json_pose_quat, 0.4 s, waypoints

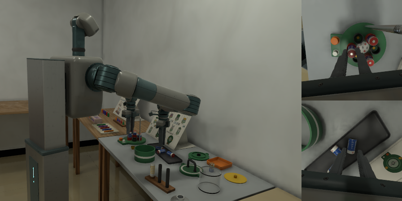R 581 -127 813, 0 0 -100, 93 37 0, 34. L 533 145 835, -1 1 -100, 100 0 -1, 25. Base. Camera -546 -1138 1348, 70 70 -16, 71 -70 4
{"right": {"position": [0.581, -0.127, 0.813], "rotation": [0.000, 0.561, 0.828, 0.000], "gripper": 0.034}, "left": {"position": [0.533, 0.145, 0.835], "rotation": [0.005, -0.709, -0.705, -0.001], "gripper": 0.025}, "base": [0.000, 0.000, 0.000]}

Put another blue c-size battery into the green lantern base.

{"left": {"position": [0.533, 0.145, 0.823], "rotation": [0.006, -0.709, -0.705, -0.002], "gripper": 0.000}}
